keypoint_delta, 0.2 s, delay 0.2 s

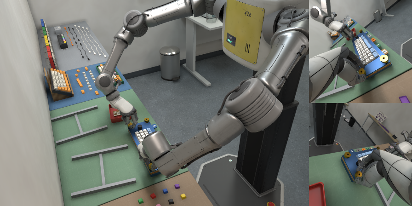R -172 798 992, -1 100 1, 81 2 -58, 16, tips 16 34 135, 26 66 136, 7 66 135, -12 46 60. L -65 798 727, -1 100 -1, 40 0 -91, 17, tips 16 -33 134, 25 -66 135, 7 -66 135, -12 -47 60. Base. Camera 854, -4 57 82, 100 7 0

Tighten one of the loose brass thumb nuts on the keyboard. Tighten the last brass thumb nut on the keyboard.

R501500503530501496472499496t502517495i499493498m500494497r500500500 L499500501475501514526501485t500487496i499505499m499506498r500500500 B500500500
